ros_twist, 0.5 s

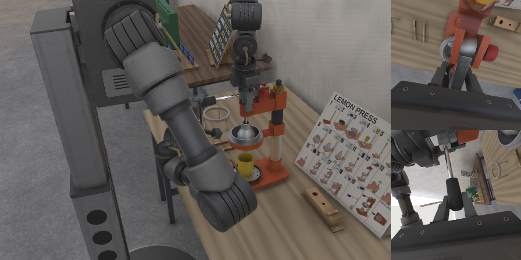R 257 6 351, 49 87 0, -1 0 -100, 28. L 403 15 312, 1 0 -100, 9 -100 0, 40. Base. Camera 23 -1080 973, 16 82 -54, 97 -23 -6

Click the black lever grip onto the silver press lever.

right_twist: {linear: {x: -0.007, y: 0.000, z: 0.001}, angular: {x: 0.00, y: 0.00, z: 0.00}}
right_gripper: {position: 0.000}
left_twist: {linear: {x: 0.000, y: 0.000, z: 0.000}, angular: {x: 0.00, y: 0.00, z: 0.00}}
left_gripper: {position: 0.030}
cmd_vel: {linear: {x: 0.000, y: 0.000}, angular: {z: 0.000}}
